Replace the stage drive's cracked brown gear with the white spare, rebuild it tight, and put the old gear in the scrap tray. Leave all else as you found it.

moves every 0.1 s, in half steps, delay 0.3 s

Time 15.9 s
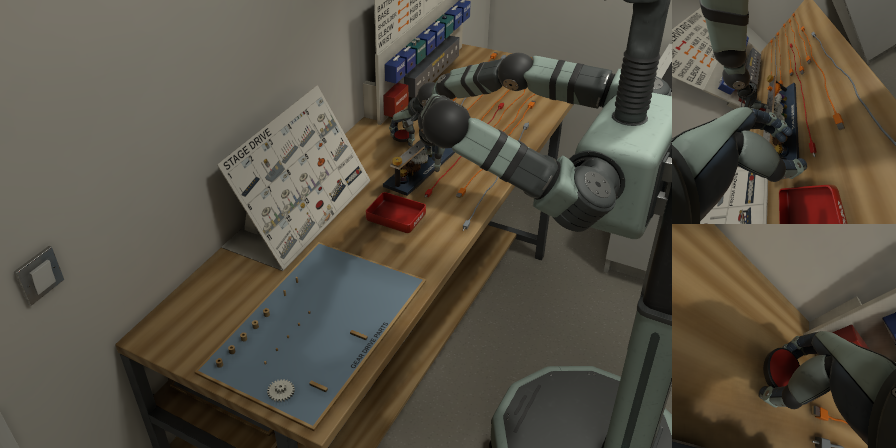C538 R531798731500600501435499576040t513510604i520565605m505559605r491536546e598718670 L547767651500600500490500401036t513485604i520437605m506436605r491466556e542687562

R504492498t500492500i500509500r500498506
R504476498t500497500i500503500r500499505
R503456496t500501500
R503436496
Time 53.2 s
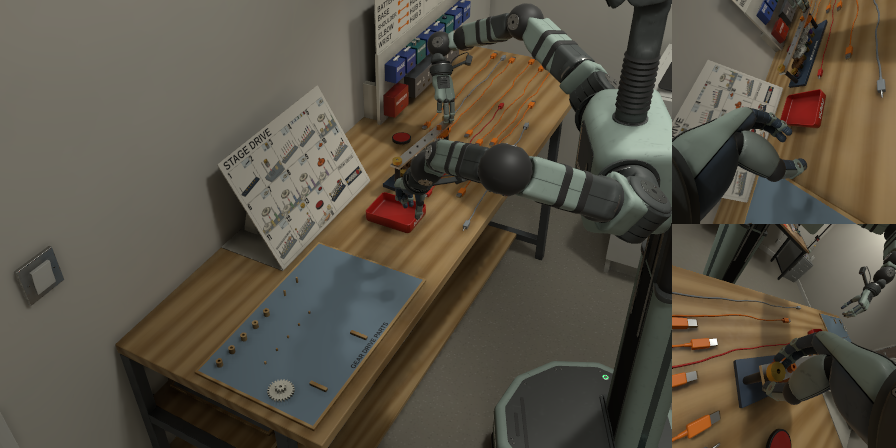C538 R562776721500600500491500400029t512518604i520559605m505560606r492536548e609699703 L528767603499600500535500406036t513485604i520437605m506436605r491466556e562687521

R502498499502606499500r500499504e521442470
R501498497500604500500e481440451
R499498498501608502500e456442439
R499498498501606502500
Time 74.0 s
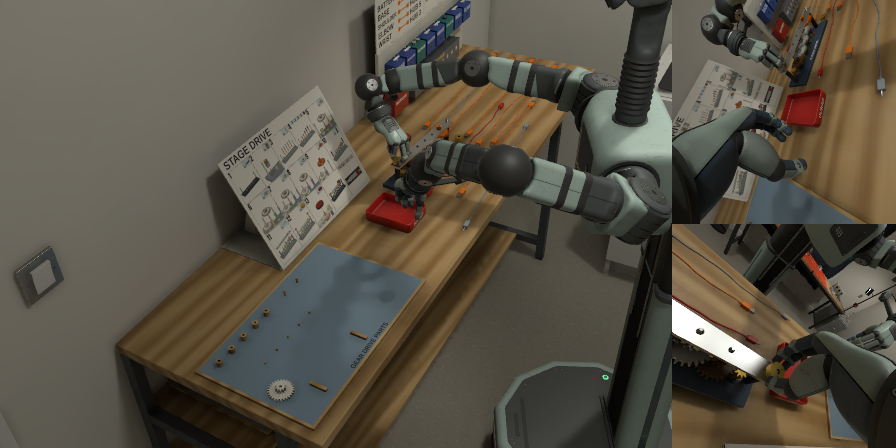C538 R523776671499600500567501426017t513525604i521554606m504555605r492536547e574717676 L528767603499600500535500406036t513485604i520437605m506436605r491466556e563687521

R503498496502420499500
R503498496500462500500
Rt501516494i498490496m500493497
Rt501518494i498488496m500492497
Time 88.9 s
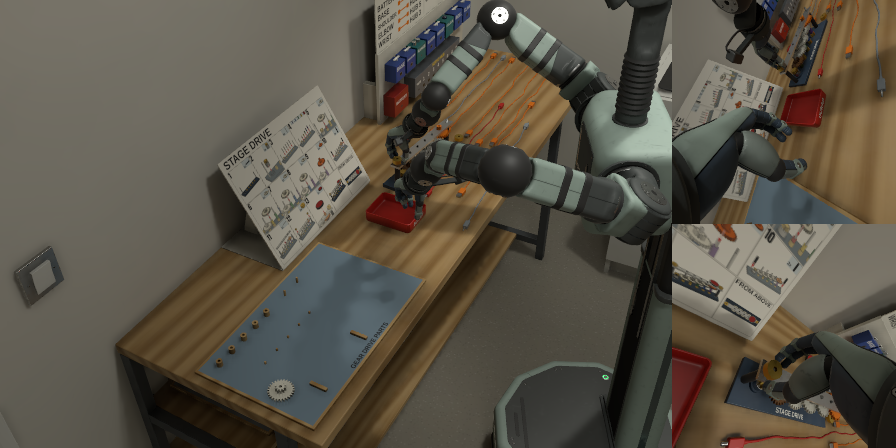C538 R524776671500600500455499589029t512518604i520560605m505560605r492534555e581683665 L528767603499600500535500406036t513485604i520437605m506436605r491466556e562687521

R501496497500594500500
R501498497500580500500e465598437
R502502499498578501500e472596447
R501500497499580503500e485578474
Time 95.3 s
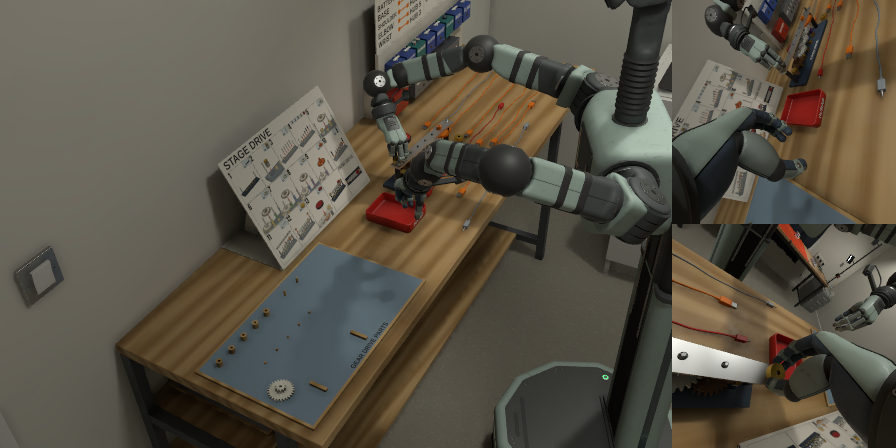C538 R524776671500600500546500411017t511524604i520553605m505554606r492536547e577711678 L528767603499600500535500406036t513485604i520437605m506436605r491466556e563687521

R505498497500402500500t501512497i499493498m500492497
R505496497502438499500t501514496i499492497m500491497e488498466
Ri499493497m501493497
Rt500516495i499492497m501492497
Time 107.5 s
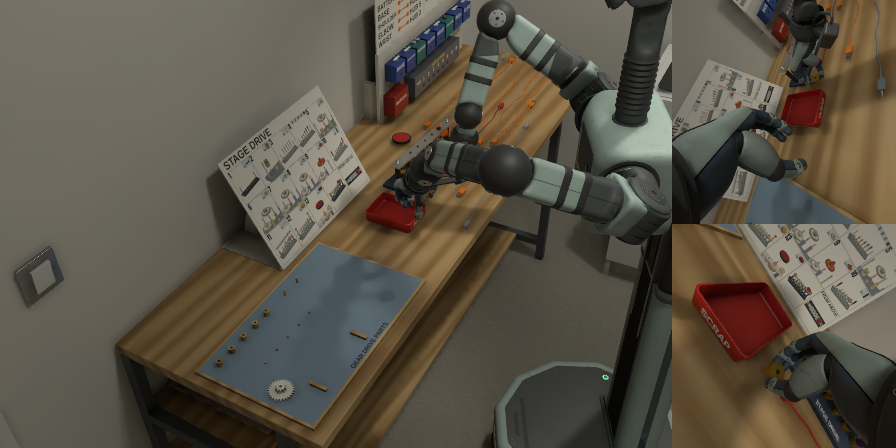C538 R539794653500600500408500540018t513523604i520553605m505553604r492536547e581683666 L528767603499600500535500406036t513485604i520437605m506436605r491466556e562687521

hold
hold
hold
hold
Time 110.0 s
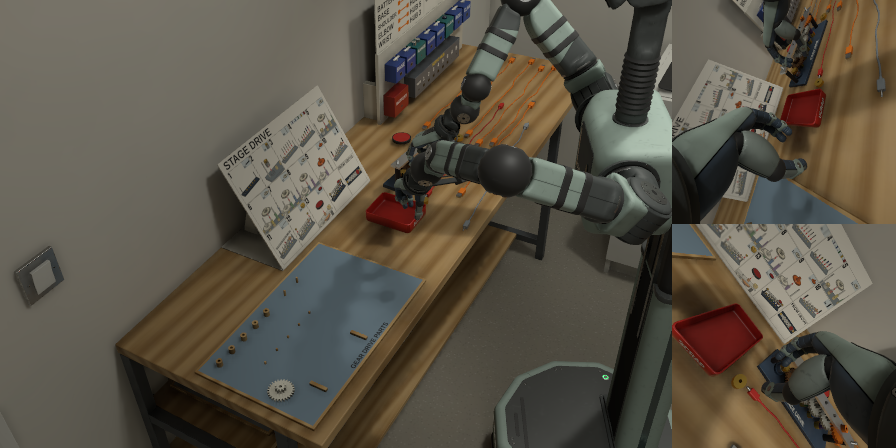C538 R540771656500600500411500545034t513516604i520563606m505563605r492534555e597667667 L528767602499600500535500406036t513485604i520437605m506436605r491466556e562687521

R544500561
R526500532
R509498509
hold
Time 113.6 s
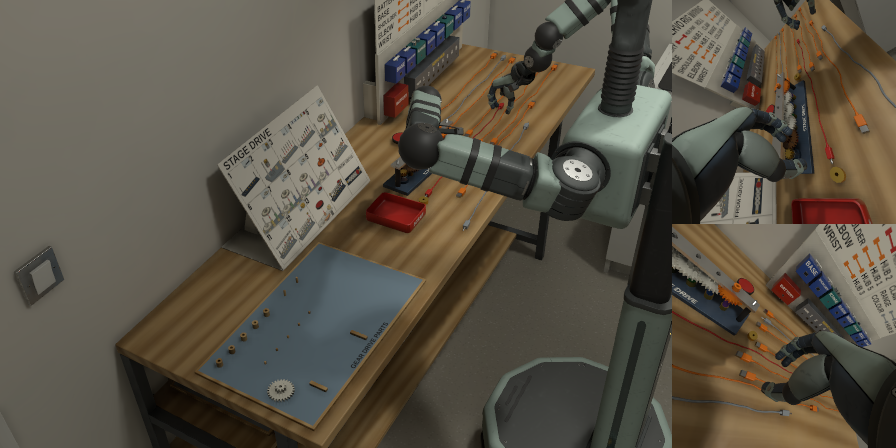C538 R598767714500600499439501579034t513516604i520563606m505563605r492534555e662669695 L542766660500600501492500400037t513486604i520436605m506436605r491466556e530704569

L504500596501442502500
L503504594501440502500
L500516584499438503500
L502530565501438502500
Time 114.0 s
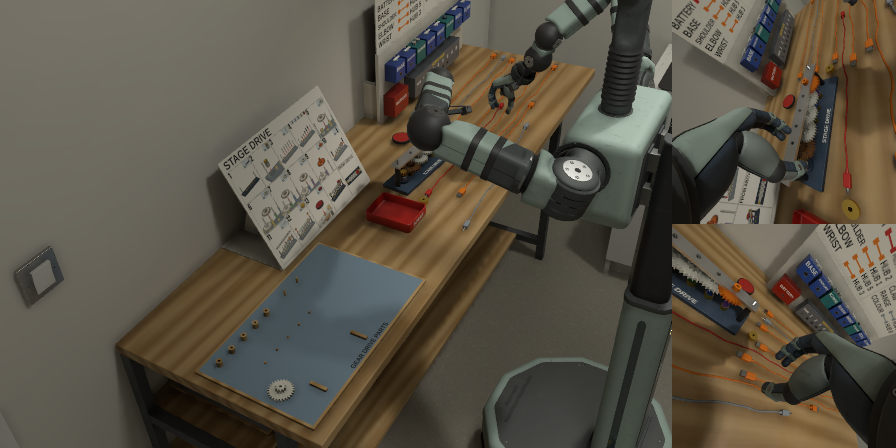C538 R598767714500600499439501580034t513516604i520563606m505563605r492534555e662669694 L543764675500600500529500404042t513488604i520434605m506433605r491466556e537702586

L503544534501448502500
L500546509501462502500
L498528496
L499508494503494501500
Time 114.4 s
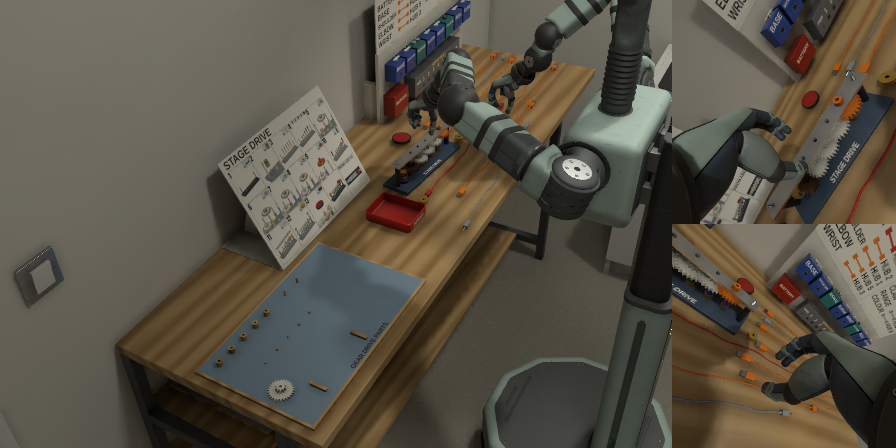C538 R598767714500600499439501580034t513516604i520563606m505563605r492534555e662669695 L543768694501600499568499426042t513488604i520434605m506433605r491466556e556705610

hold
hold
hold
L502510499t500498500
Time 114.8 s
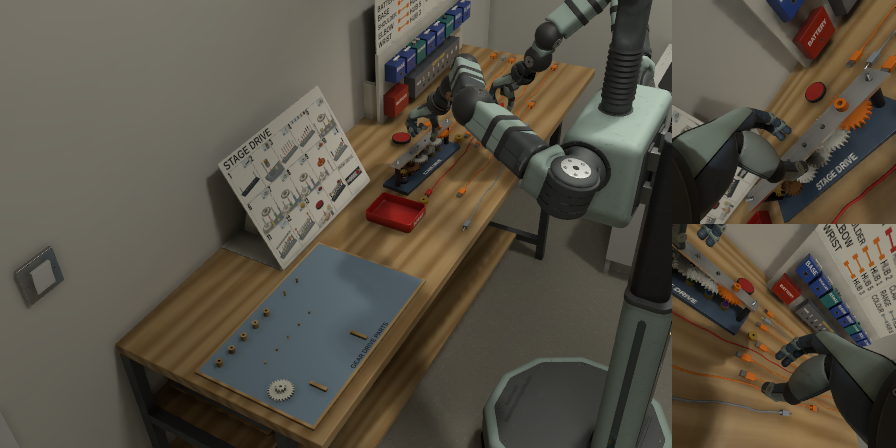C538 R598767714500600499439501580034t513516604i520563606m505563605r492534555e662669694 L543774695500600500579500439042t513488604i520434605m506433605r491466556e562710615

L500520500t500495500i500504500m499504500
L500524500t500494500i500505500m499505500
L501522497m500505500
L503514496t500496500i500504500m500505500
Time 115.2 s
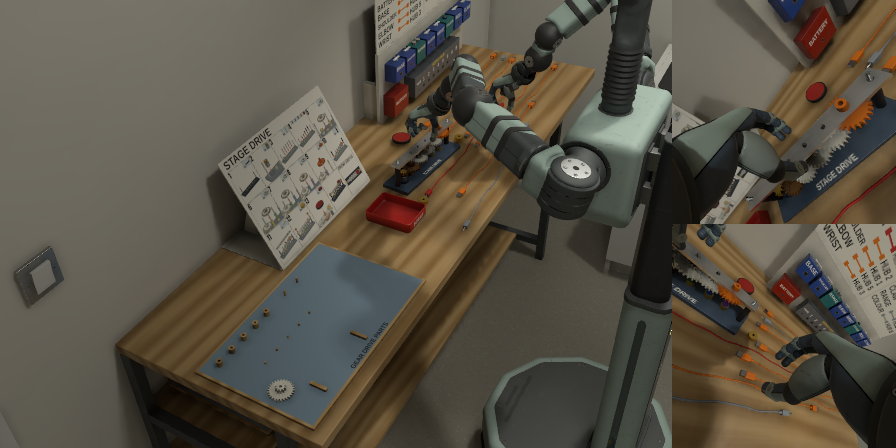C538 R598767714500600499439501579034t513516604i520563606m505563605r492534555e662669695 L543775695500600500580500439042t513488604i520434605m506433605r491466556e562710615

Lt500497500i500504500m500505500
Lt500497500i500504500m500505500
Lt500497500i500504500m500505500
Lt500501500i500504500m500499500
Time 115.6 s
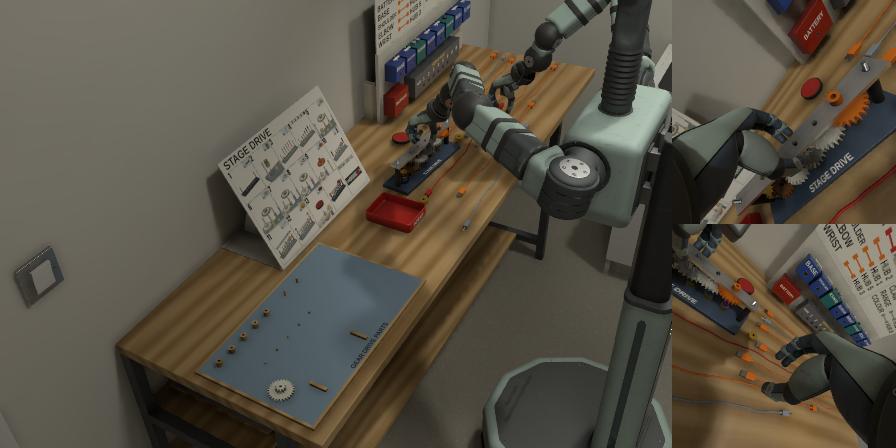C538 R598767714500600499439501580034t513516604i520563606m505563605r492534555e662669694 L543780696500600500580500439030t513482604i520439605m505439605r491466556e562713616

Lt500498499i499500500m500501499
Lt500490498i499503499m500505498r500500498
Lt501482495i499506498m500508497
Lt501482495i499508498m500509497r500500497
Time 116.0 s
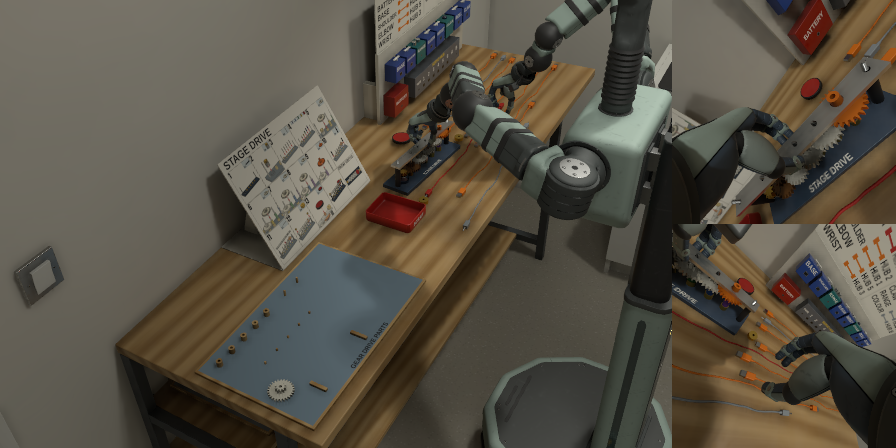C538 R598767714500600499439501579034t513516604i520563606m505563605r492534555e662669694 L543780696500600500580500439026t513481605i520443605m505442606r491466556e563713616

L500496496i499508498
L500484496m499509497r500500498
L500470496r500500498
L502462495r500500498
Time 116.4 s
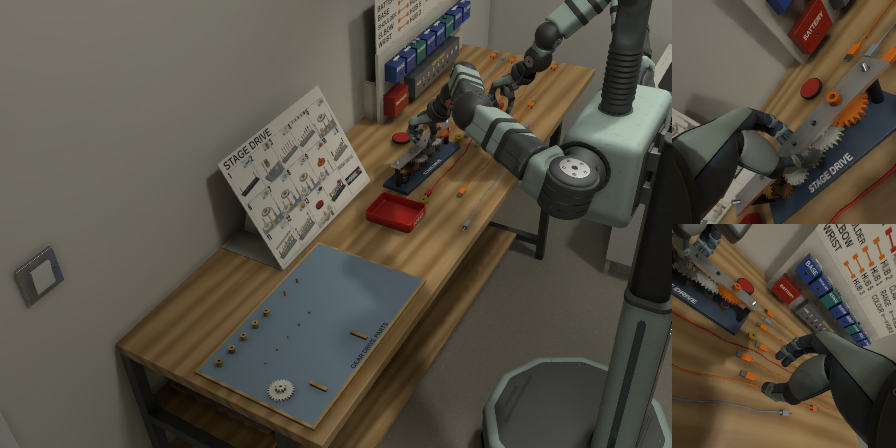C538 R598767714500600499439501580034t513516604i520563606m505563605r492534555e662669694 L543780696500600500580500439023t513479604i520443605m506443605r491466553e563713616

L502462495
L499462489m500509497r500499498
L493462477
L482472444
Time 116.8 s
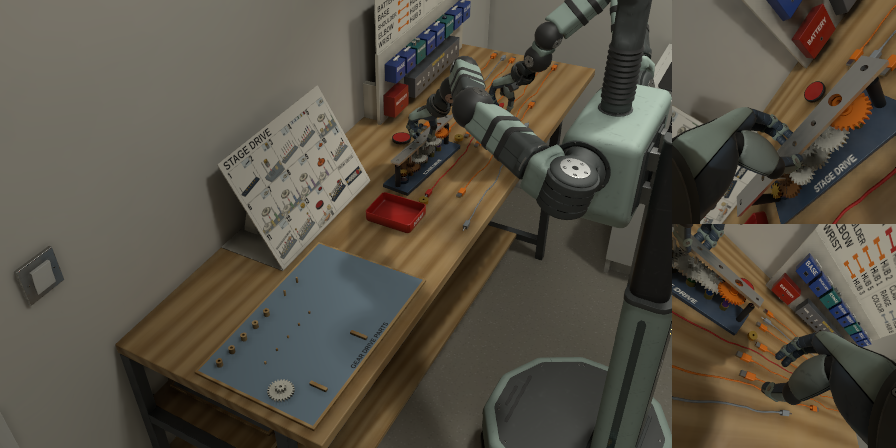C538 R598767714500600499439501580034t513516604i520563606m505563605r492534555e662669694 L543775696500600500579500439023t513479604i520443605m505443605r491466551e563710616

L474486413r500499498
L467494394500498500500e426466420
L465496390e443454417
L468498391
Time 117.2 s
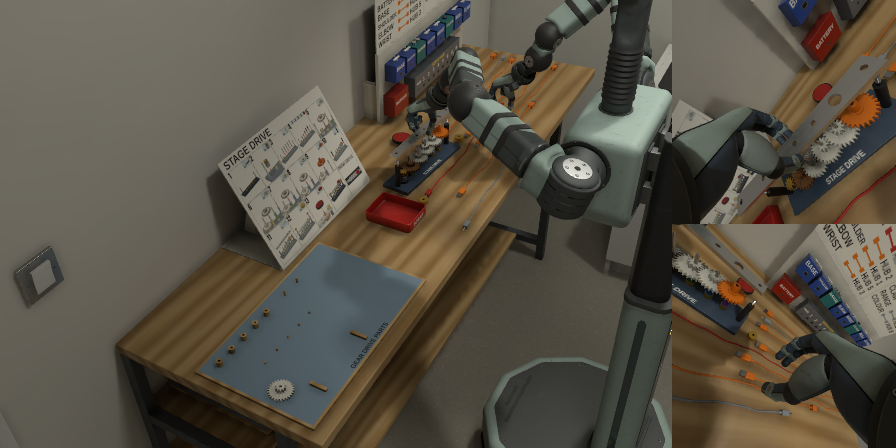C538 R598767714500600499439501579034t513516604i520563606m505563605r492534555e662669694 L542768691500600500579500439023t513479604i520443605m505443605r491465549e557704611

L471498392497498499500
L471498392
L469498393
L466500392500498500500
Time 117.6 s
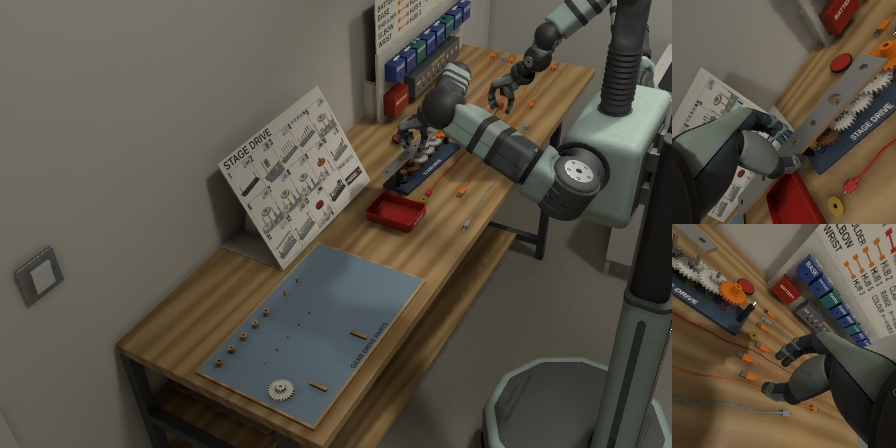C538 R598767714500600499439501579034t513516604i520563606m505563605r492534555e662669694 L534767668499600501580501440023t513479604i520443605m505443605r491464547e543696592

L466500392e471508397
L469498393e477514391
L468498391499498498500
L467498394
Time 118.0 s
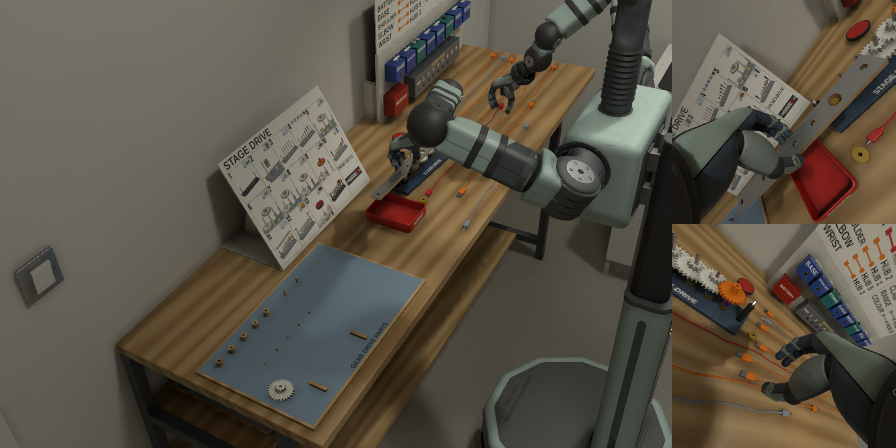C538 R598767714500600499439501579034t513516604i520563606m505563605r492534555e662669695 L526767645499600500581501441023t513479604i520443605m505443605r491464547e534694571

L470498399
L482498435
hold
hold
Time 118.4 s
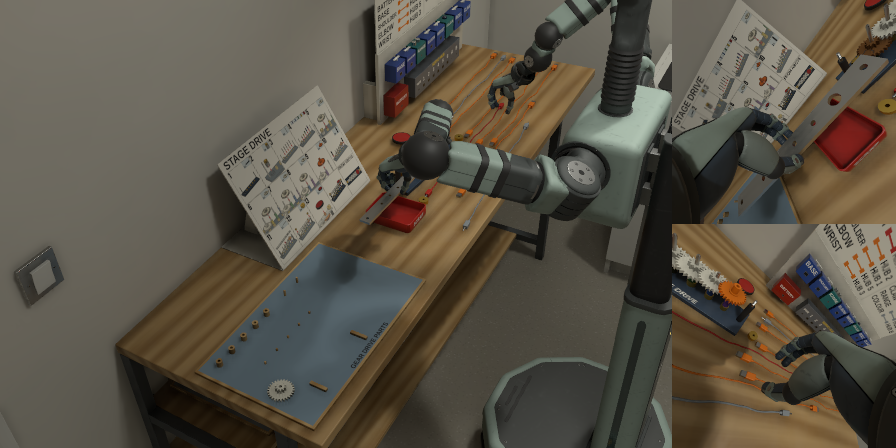C538 R598767714500600499439501579034t513516604i520563606m505563605r492534555e662669695 L519767623500600501582500442023t513479604i520443605m505443605r491464547e531697546

hold
hold
hold
L502498495
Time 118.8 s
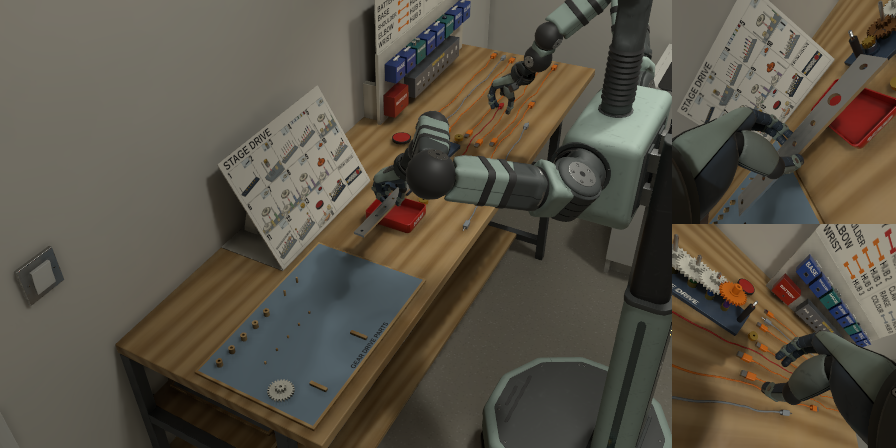C538 R598767713500600499439501580034t513516604i520563606m505563605r492534555e662669695 L516767614500600500581500442023t513479604i520443605m505443605r491464547e532698537

hold
hold
L502496499
hold
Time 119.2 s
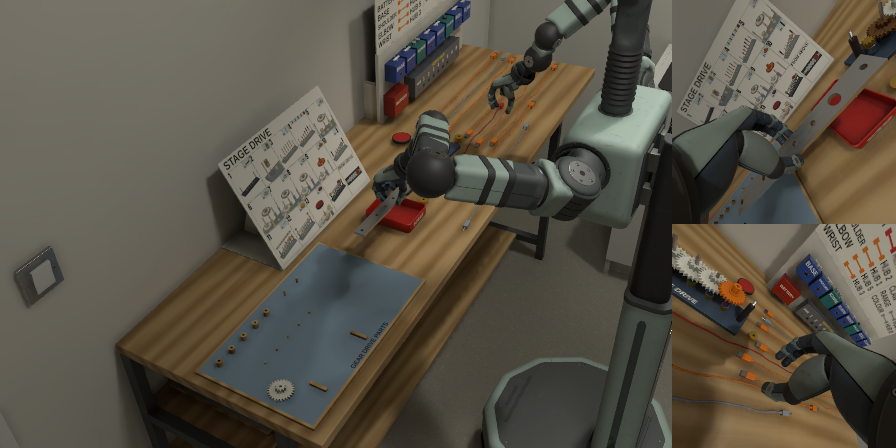C538 R598767714500600499439501580034t513516604i520563606m505563605r492534555e662669695 L516767614500600500582500442023t513479604i520443605m505443605r491464547e532698537

hold
hold
Le510472506
Le519446513
Le524440517
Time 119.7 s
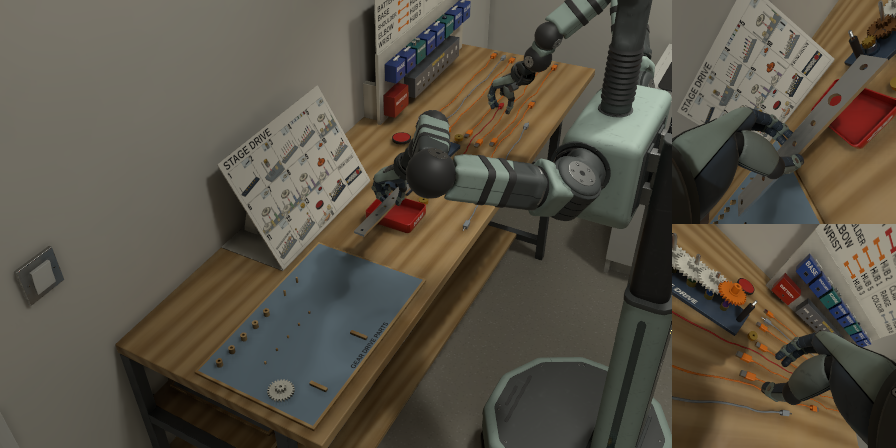C538 R598767714500600499439501580034t513516604i520563606m505563605r492534555e662669695 L516767614500600500582500442023t513479604i520443605m505443605r491464547e532698537

Le526442521
L502498499e528442526
Le533442531
Le536444534
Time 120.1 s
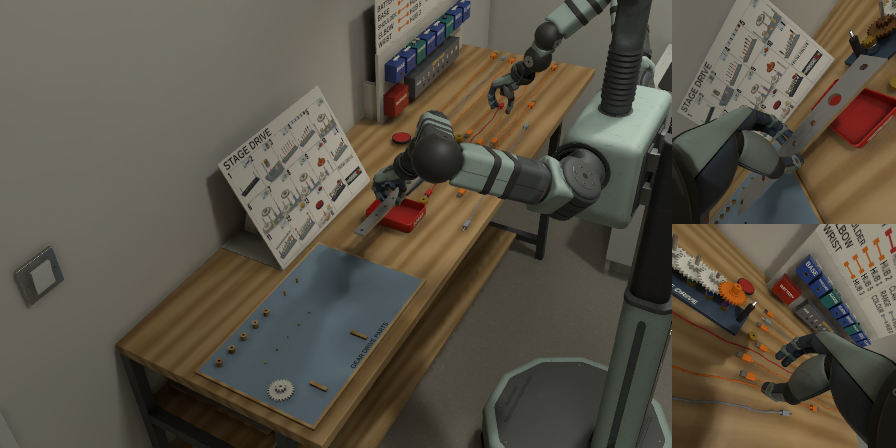C538 R598767714500600499439501580034t513516604i520563606m505563605r492534555e662669695 L516767614500600500582500442023t513479604i520443605m505443605r491464547e535689539

Le539446539
Le539450545
Le542454551
L501496497e545458556
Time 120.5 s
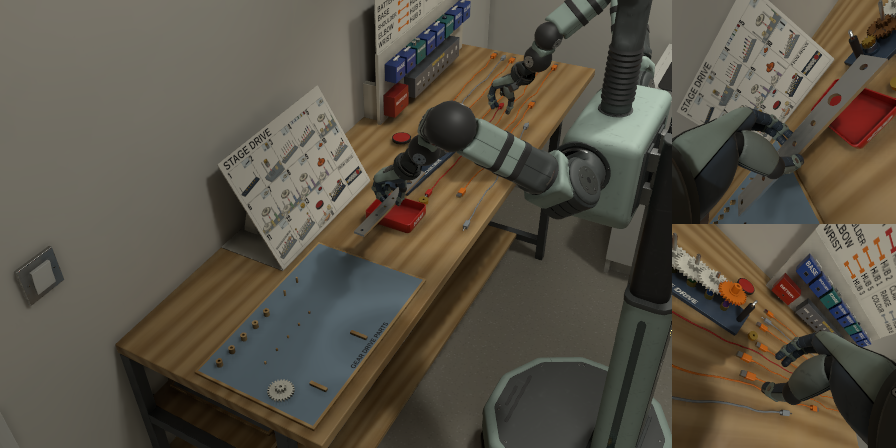C538 R598767714500600499439501580034t513516604i520563606m505563605r492534555e662669695 L516767614500600500581500442023t513479604i520443605m505443605r491464547e542677545

Le546464560
L501498497501500502500e547472562
L502498499e531484543
Le511496519
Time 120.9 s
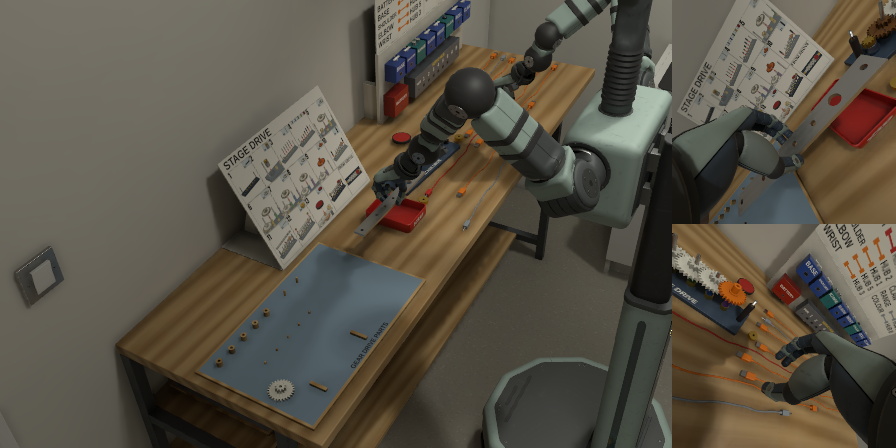C538 R598767714500600499439501580034t513516604i520563606m505563605r492534555e662669695 L516767614500600500582500442023t513479604i520443605m505443605r491464547e552666556

hold
hold
L494500474
L488500452
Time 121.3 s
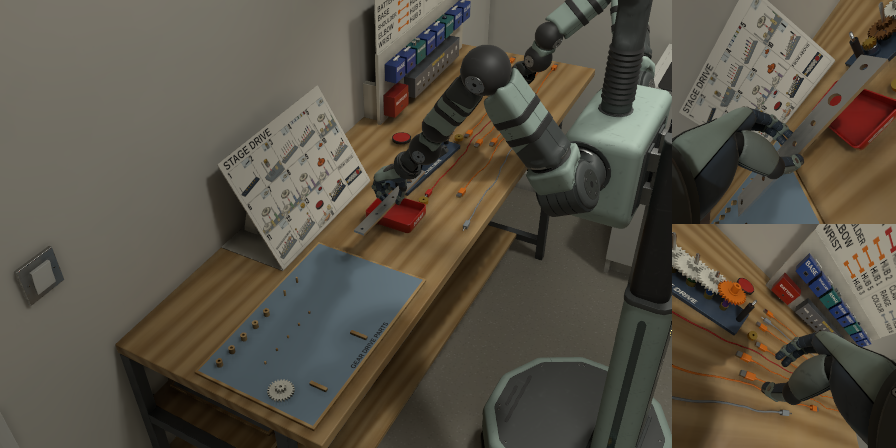C538 R598767714500600499439501580034t513516604i520563606m505563605r492534555e662669695 L516767615499600500582501442023t513479604i520443605m505443605r491464547e559662564

L485500445
L483498442500498500500
L476498423
L471498403
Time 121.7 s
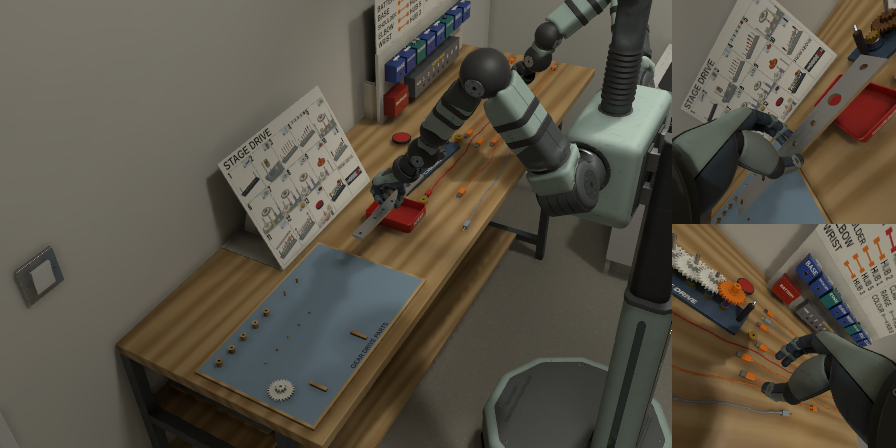C538 R598767714500600499439501579034t513516604i520563606m505563605r492534555e662669695 L515767610499600500582500442023t513479604i520443605m505443605r491464547e558662560

L469500393500498500500
L469500393
L466498392
L467498394500498500500e513512439
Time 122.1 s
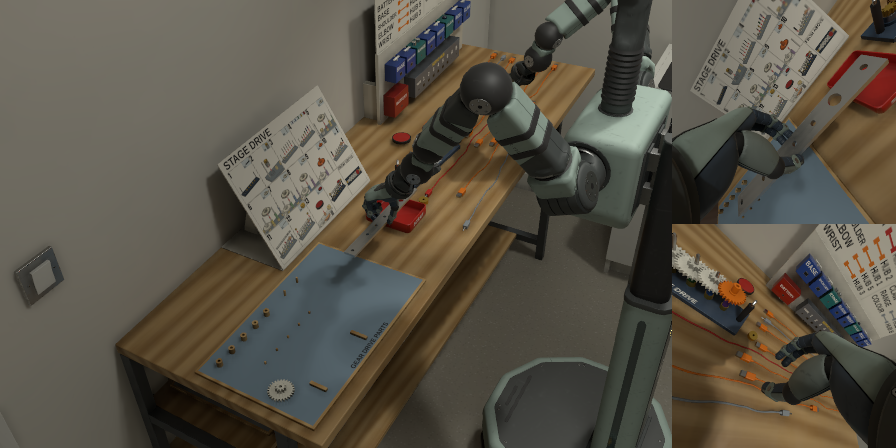C538 R598767714500600499439501579034t513516604i520563606m505563605r492534555e662669695 L509767594499600500582501443023t513479604i520443605m505443605r491464547e557663545

L471498397e512502474
L468498396e505496502
L468498396498498501500e493500514
L467498394e485506514
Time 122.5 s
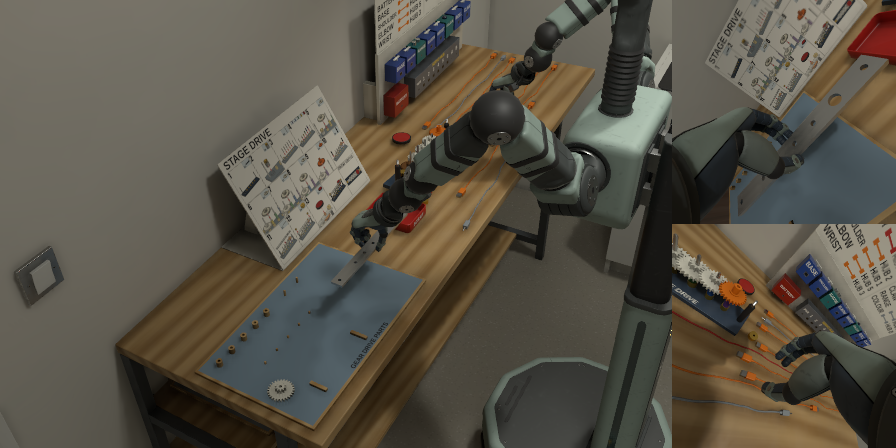C538 R598767713500600499439501579034t513516604i520563606m505563605r492534555e662669695 L502767571499600500583501444023t513479604i520443605m505443605r491464547e559666528

L469496393500498500500e474514510
L470500395e465524506
L471514401500498500500e462538489
L475534415
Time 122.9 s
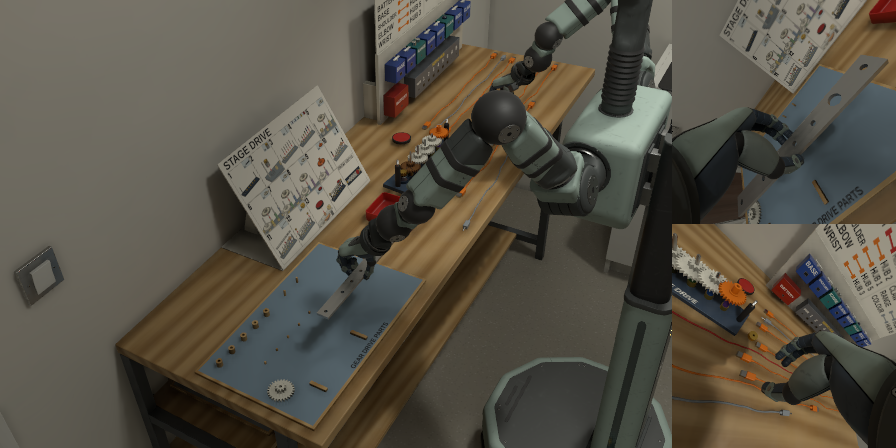C538 R598767714500600499439501580034t513516604i520563606m505563605r492534555e662670695 L494767548499600500583501445023t513479604i520443605m505443605r491464547e559666529

L483560442500498500500
L494582474
L501588493499498503500
L502580499
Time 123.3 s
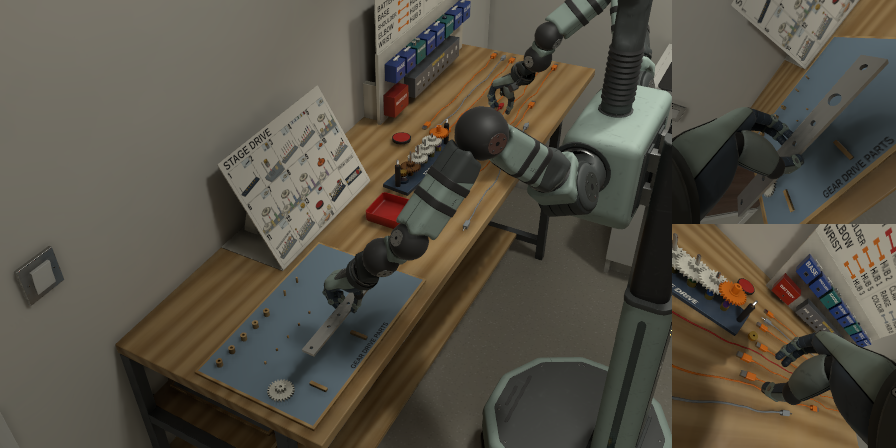C538 R598767714500600499439501579034t513516604i520563606m505563605r492534555e662670695 L487771527500600500584500446023t513479604i520443605m505443605r491464547e551673526

L503558501
L503540501
L505520502500498500500
L503504501
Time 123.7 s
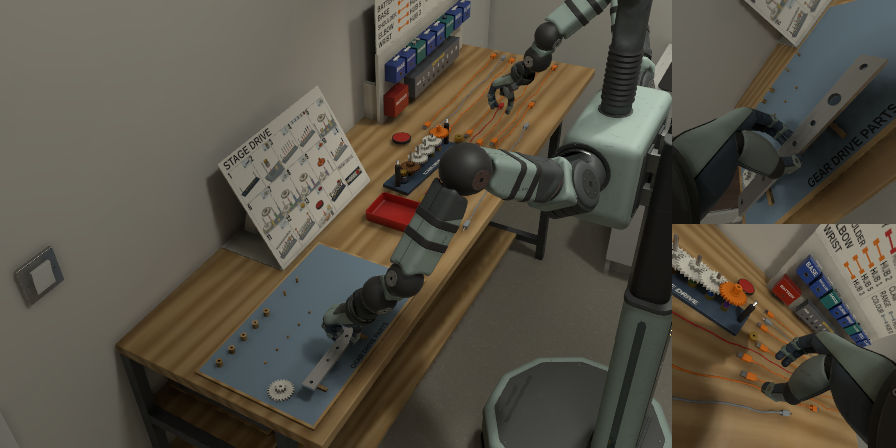C538 R598767713500600500439501579034t513516604i520563606m505563605r492534555e662669695 L486789523499600500585501447023t513479604i520443605m505443605r491464547e544686520

L503496501500500500500
L503496501
R498498501t500502500i499498500m500499500 Lt501488497i500506498m499508497
R475488499500494500500t500504500 L503498501t500496499i500502499m500503499
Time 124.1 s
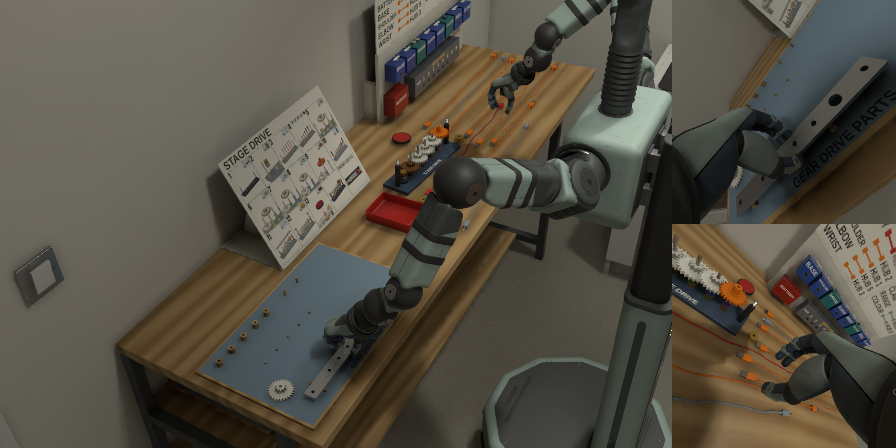C538 R598767713500600500439500580034t513516604i520563606m505563605r492534555e662669695 L486795523499600500585501447023t513479604i520443605m505443605r491464547e543691519

R448478498500486500500t500510498i499494499m500495499r500500499 Lt500501500i500499500m500499500
R421484498500482500500t500501500i500499500m500499500r500500501
R403494495500482500500t500498500 Li500499500m500499500
R394500495500480500500r500500501 Lt500501500i500499500m500499500
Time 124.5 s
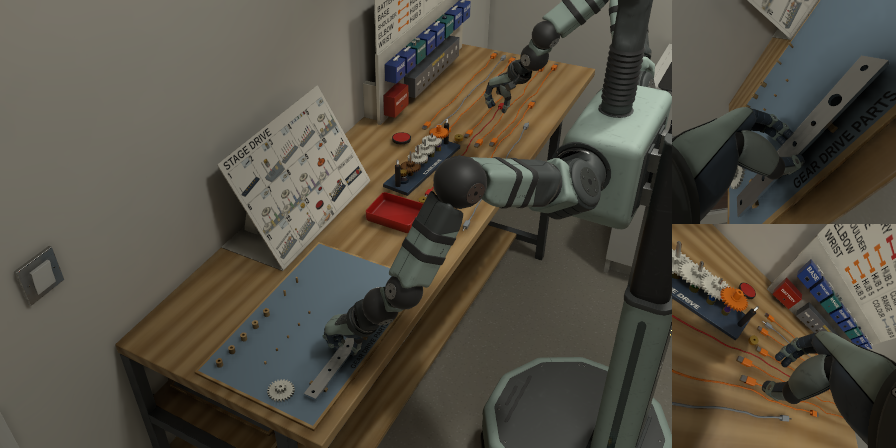C538 R594765713500600500437500578030t513519604i520561605m505562605r492534555e660669694 L486795523499600500585501447024t513480604i520443605m505443605r491464547e542691519

R391500494501480502500 L500492500t500503500i500497500m500497500
R395504494499480503500 L501472497500496500500t500507500i500494500m500493500r500501502
R407514496499480503500 L495456494500490500500r500501504
R440536500501482502500 L468458475500478500500t500503500i500496500r500501504
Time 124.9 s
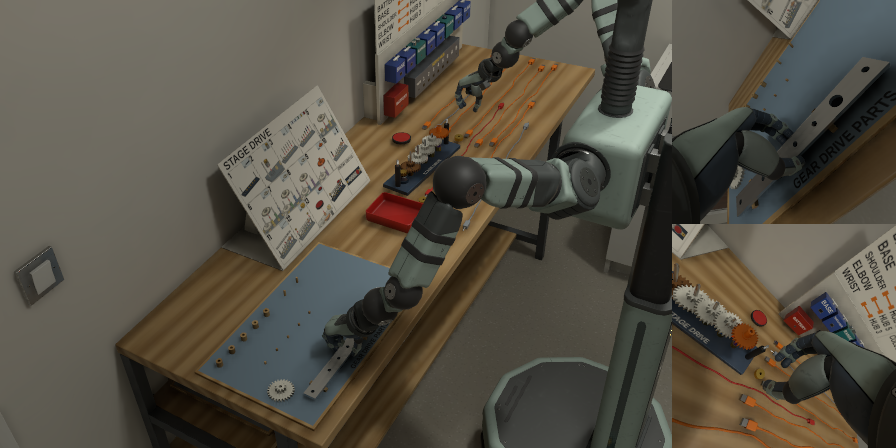C538 R572764713501600500426501568029t513519604i520560605m505561605r492534556e646669693 L486795523499600500585500447028t512481604i520441605m505441605r491464547e543691519

R474552501501486502500 L441472455500466500500r500501505
R496538500500492500500 L423486441500460500500r500501504
L417494438500460500500r500501503
L415498434500458500500r500500502
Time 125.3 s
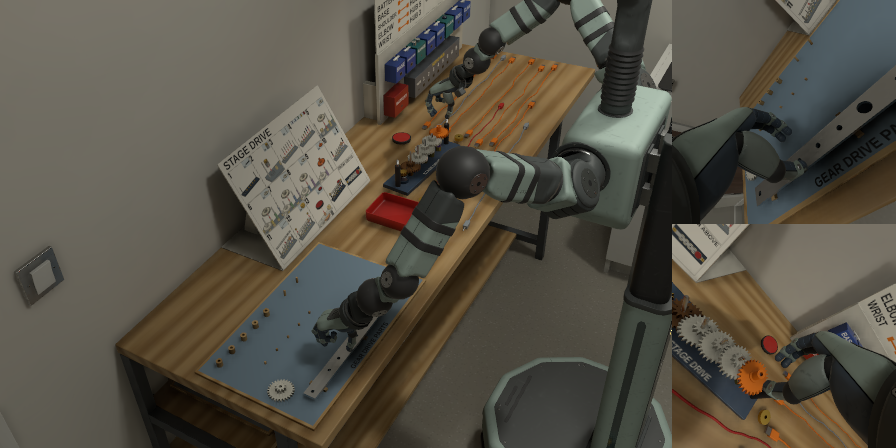C538 R555770712501600500418501557030t513518604i520560605m505561605r492534556e630675693 L480787519500600500591500458040t512487604i520435605m505435605r491465551e544686520

R504498500 L418500435499460503500
L436506449499466503500
L454514464498470501500
L478510482498482501500
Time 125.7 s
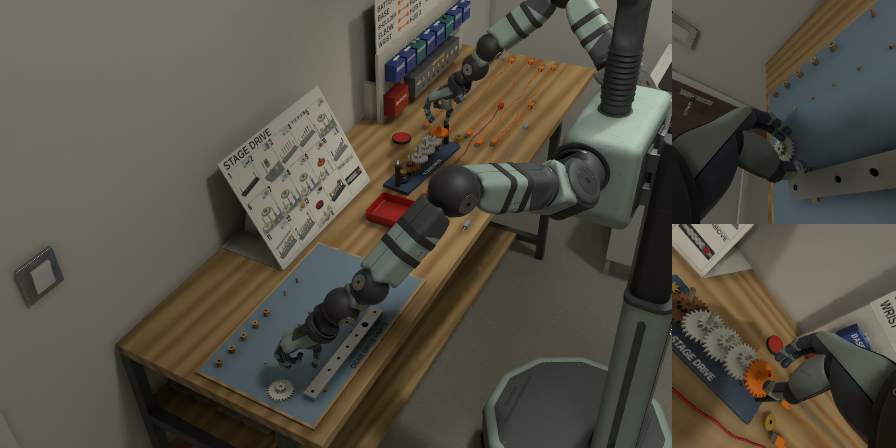C538 R555773712501600500416501555030t513518604i520560605m505561605r492534556e628677694 L462787506500600500599500487040t512487604i520435605m505434605r491466555e540695519

L496502495
hold
L504496500
hold
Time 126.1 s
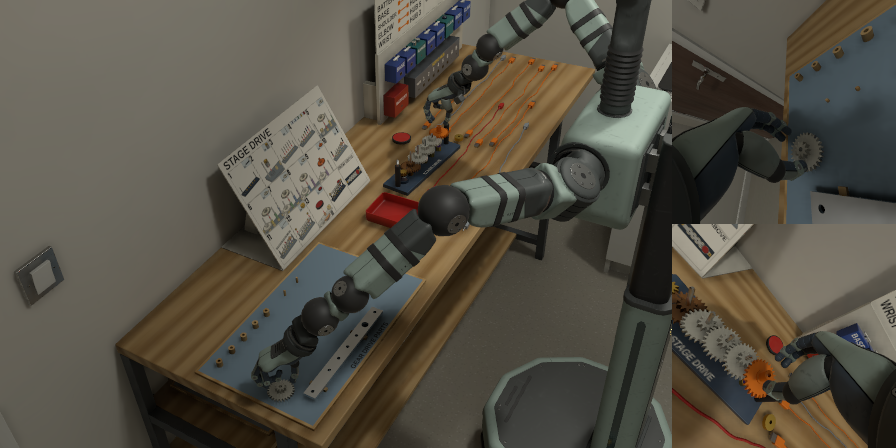C538 R555773712501600500417501555030t513518604i520560605m505561605r492534556e628678694 L453789499500600500600500504040t512487604i520435605m505434605r491466555e536705519

hold
R503500501 L502498504
R504500503 L503496505
L504496505
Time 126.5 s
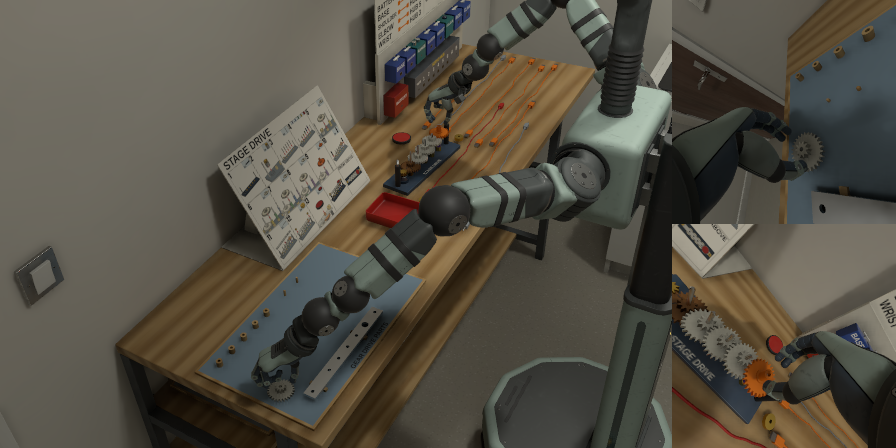C538 R555773712501600500417501555030t513518604i520560605m505561605r492534556e628677694 L453789499500600500600500504040t512487604i520435605m505434605r491466555e536706519

hold
hold
hold
R504510498t500503500i500496500m500497500
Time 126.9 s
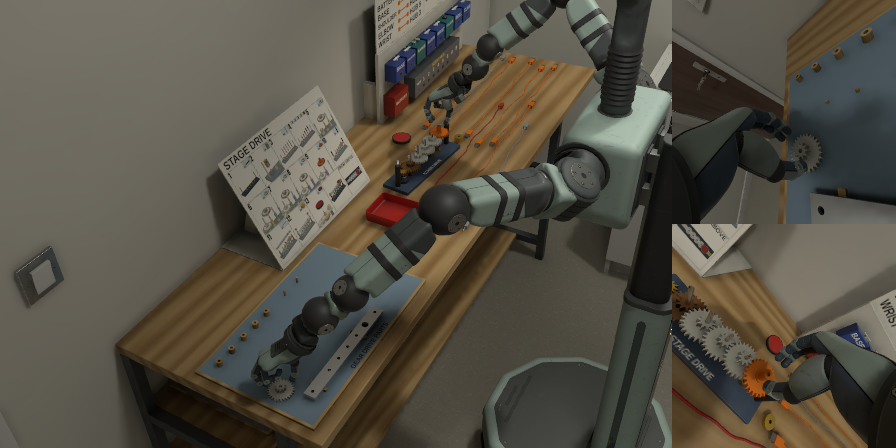C538 R555773712501600500417501555030t513518604i520560605m505561605r492534556e628678695 L453789500500600500600500504040t512487604i520435605m505434605r491466555e536705519

R505520497t500505500i500495500m500495500
R504524500i500494500
R504522500t500504500i500494500m500495500
R503512501t500503500i500494500m500495500
Rt500503500i500494500m500495500
